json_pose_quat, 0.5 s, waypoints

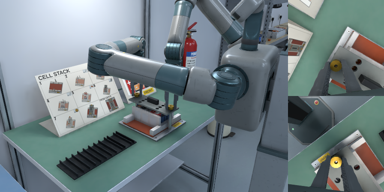R 340 71 984, 0 0 -100, 81 59 0, 27. L 553 38 985, 0 -1 -100, -87 -49 0, 29. Base. Camera -142 1063 1510, 49 -77 -40, -84 -54 1
{"right": {"position": [0.340, 0.071, 0.984], "rotation": [0.001, 0.453, 0.891, 0.002], "gripper": 0.027}, "left": {"position": [0.553, 0.038, 0.985], "rotation": [0.002, 0.862, -0.507, 0.002], "gripper": 0.029}, "base": [0.000, 0.000, 0.000]}

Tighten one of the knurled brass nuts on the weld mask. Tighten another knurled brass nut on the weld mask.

{"right": {"position": [0.341, 0.071, 0.984], "rotation": [-0.001, 0.112, 0.994, 0.001], "gripper": 0.042}, "left": {"position": [0.553, 0.039, 0.984], "rotation": [0.001, 0.984, -0.176, 0.001], "gripper": 0.040}}
